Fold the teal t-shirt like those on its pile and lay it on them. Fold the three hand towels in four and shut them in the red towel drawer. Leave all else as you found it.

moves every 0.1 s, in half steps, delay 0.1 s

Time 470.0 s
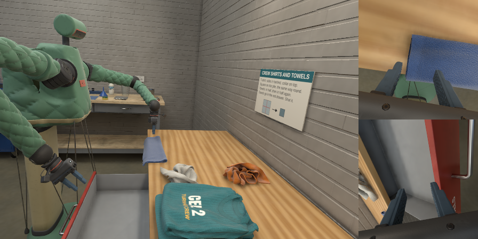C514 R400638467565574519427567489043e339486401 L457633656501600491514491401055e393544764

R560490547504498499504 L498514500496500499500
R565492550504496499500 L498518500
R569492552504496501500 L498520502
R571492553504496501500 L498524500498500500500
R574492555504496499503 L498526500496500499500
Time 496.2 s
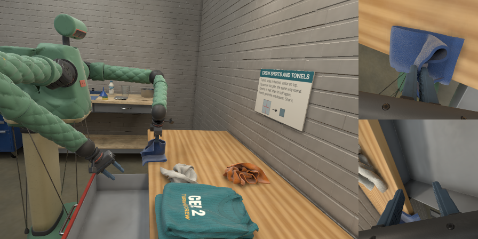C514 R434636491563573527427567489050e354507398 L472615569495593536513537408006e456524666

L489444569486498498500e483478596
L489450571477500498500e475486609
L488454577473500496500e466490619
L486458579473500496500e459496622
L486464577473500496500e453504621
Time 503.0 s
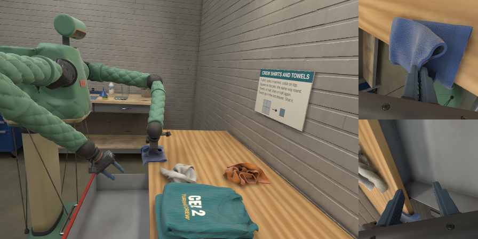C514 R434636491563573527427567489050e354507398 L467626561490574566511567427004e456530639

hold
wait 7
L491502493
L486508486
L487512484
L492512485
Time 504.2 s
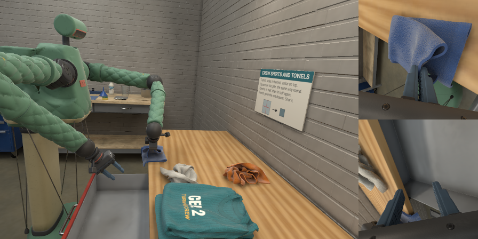C514 R434636491563573527426567489050e354507398 L466627560490574566511567427004e455531637

L496516486
L500520488
L503522491
L503520493
L506516497
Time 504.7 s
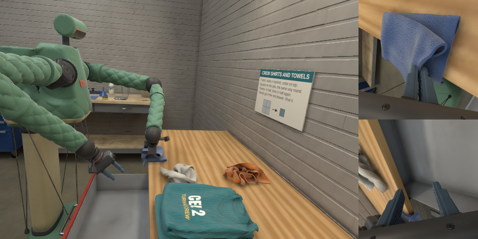C514 R434636491563573527427567489050e354507398 L465632556490574566511567427004e454536633

L511512502
L517508505e495506485
L525506506e495504483
L533502507
L533500507
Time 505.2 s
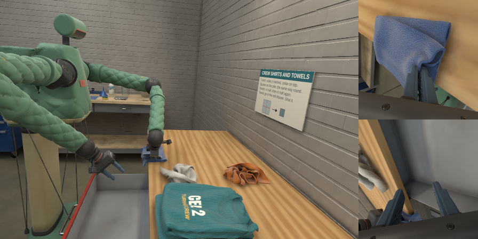C514 R434636491563573527427567489050e354507398 L470636556490574566511567427004e454537631

L521498505
hold
L498498502
hold
hold
L499490504502500488500
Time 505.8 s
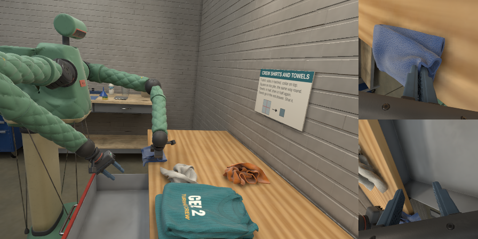C514 R434636491563573527427567489050e354507398 L474636557490574566511567427004e454538631

L501482506504500477500
L501478506505500471500
L501478504503500471500
L501480504503500471500e498472478
L501480506504500473500e498474476
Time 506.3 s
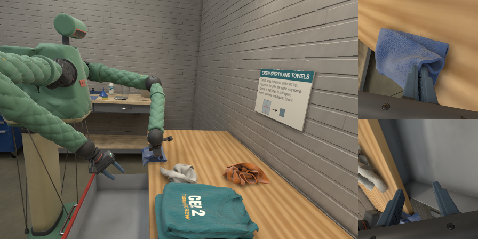C514 R434636491563573527427567489050e354507398 L475633557504573568523566428004e454533631

L501486504503500483500
hold
hold
hold
L509500503500500502500
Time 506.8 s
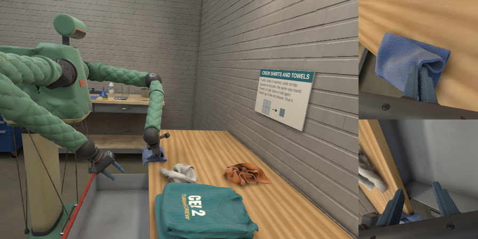C514 R434636491563573527427567489050e354507398 L476631558513571570531564430004e454528629

L519502505499500506500
L519504505499498508500
L513506504497498509500
L502508500498500511500
L493510497498500514500
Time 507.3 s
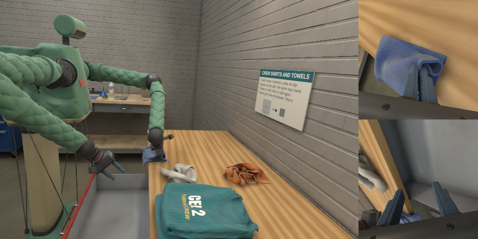C514 R434636491563573527426567489050e354507398 L479632558508572569528565429004e454530630

L485510496499500516500
L483510497497500517500
L484506499497500517500
L482506499497500517500
L477504498499500516500
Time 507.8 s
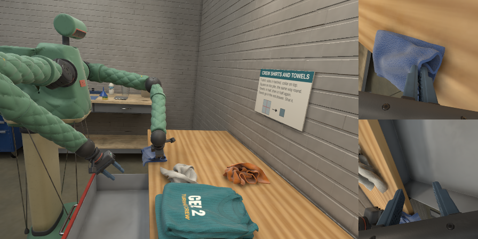C514 R434636491563573527427567489050e354507398 L477635557498574567518566428004e454535631

L477502498499500516500
L486498498498502511500
L492498501
hold
hold
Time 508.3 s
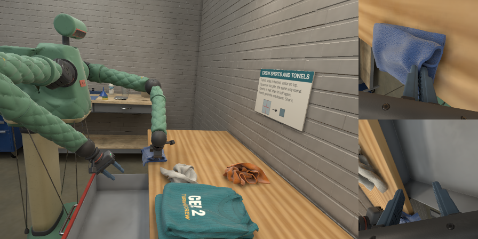C514 R434636491563573527426567489050e354507398 L473636556490575566511567426004e454538631

L496480513490500500500e505486517
L496462523479500497500
L497452529473500496500
L493454530471500497500
L495456529471500497500
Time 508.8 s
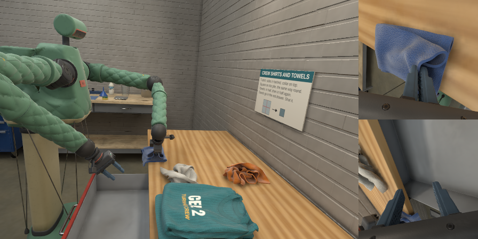C514 R434636491563573527427567489050e354507398 L473631560492582557512558419004e456533642

L494460527473500496500
L494462525469500497500
L494464525465500496500e494492588
L494464527463498496500e489492597
L494466527463498494500e485502596
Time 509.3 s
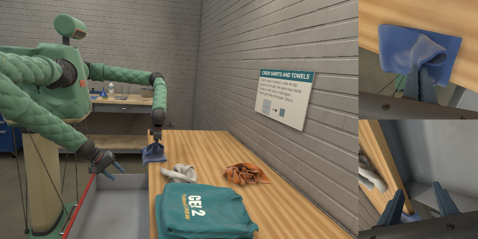C514 R434636491563573527426567489050e354507398 L472621567495594533514533407004e456527667

L495468529465500496500
L495466529463500496500
L495470529463500496500
L494474527467500493500
L495482517477500496500
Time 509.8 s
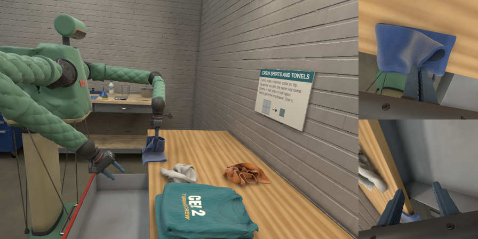C514 R434636491563573527427567489050e354507398 L471613574500600501515501401004e449528695

hold
hold
hold
L498496502
hold
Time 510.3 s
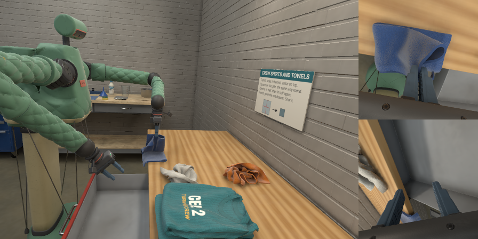C514 R434636490562573527426567489050e354507398 L470611576501600492515492401004e447530702

hold
hold
hold
L499514492498500500500
L501532484496500499500
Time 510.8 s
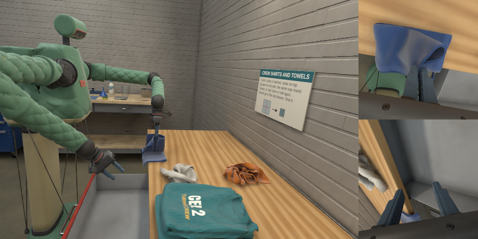C514 R434636491563573527427567489050e354507398 L470611576501600492515491401004e446530702

L500542478494500499500e506532475
L501538480494500499500
L501534480494500499500
L501534480494500499500
L501532480
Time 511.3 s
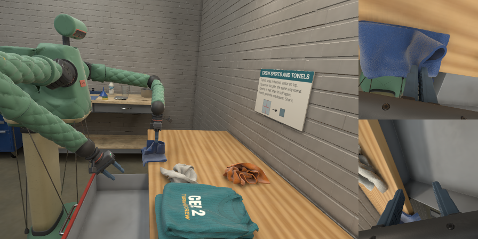C514 R434636491563573527426567489050e354507398 L471621571501599488515488402004e447537698

L501532480498500498500
L501526480
L500526478
L501526480
L501522480e507516467
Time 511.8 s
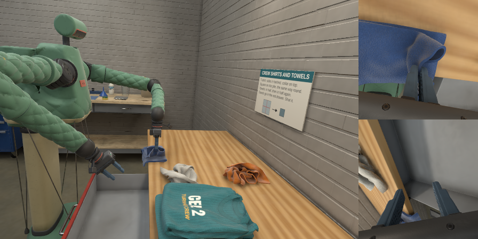C514 R434636491563573527426567489050e354507398 L472630565502599487515486402004e448543693

L500512488
hold
hold
hold
hold
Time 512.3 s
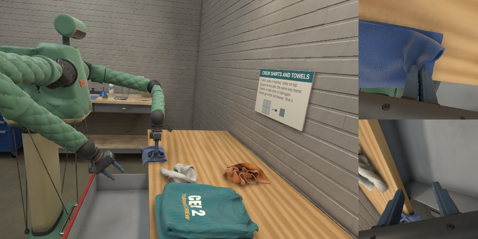C514 R434636491563573527426567489050e354507398 L472633562502599486515486402004e449545690

L499500496512500502500
L499504492529500503500
L500504486537500504500
L500502488537500504500
L498502490537500506500
